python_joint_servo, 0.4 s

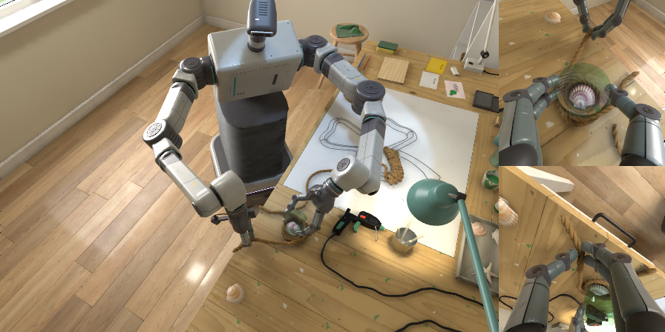R joints 108 32 -64 56 -104 92 30, 825 -219 46, 18 14 -97, -97 16 -15, 6, tips 0 -15 147, 12 7 148, -12 9 148. L joints 113 17 -91 51 -51 57 -149, 819 -63 62, 13 -72 -68, -99 -17 0, 66, tips 0 43 145, 12 -39 146, -12 -40 147. Torso joints 53. Camera 1262 -301 945, -62 14 -77, 26 96 -4
right.servo_j([1.882, 0.555, -1.121, 0.983, -1.814, 1.604, 0.525])
right.gripper.move(0.006)
right.move_thumb(0.000, -0.015, 0.147)
right.move_index(0.012, 0.007, 0.148)
right.move_middle(-0.012, 0.009, 0.148)
left.servo_j([1.973, 0.303, -1.597, 0.888, -0.892, 1.002, -2.606])
left.gripper.move(0.066)
left.move_thumb(0.000, 0.043, 0.145)
left.move_index(0.012, -0.039, 0.146)
left.move_middle(-0.012, -0.040, 0.147)
torso.move(0.053)

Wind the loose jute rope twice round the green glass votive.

right.servo_j([1.828, 0.662, -1.097, 1.230, -1.794, 1.635, 0.929])
right.gripper.move(0.000)
right.move_thumb(0.000, -0.007, 0.144)
right.move_index(0.012, 0.001, 0.145)
right.move_middle(-0.012, 0.003, 0.146)
left.servo_j([1.973, 0.302, -1.597, 0.886, -0.892, 1.003, -2.607])
left.gripper.move(0.051)
left.move_thumb(0.000, 0.026, 0.143)
left.move_index(0.012, -0.026, 0.145)
left.move_middle(-0.012, -0.026, 0.145)
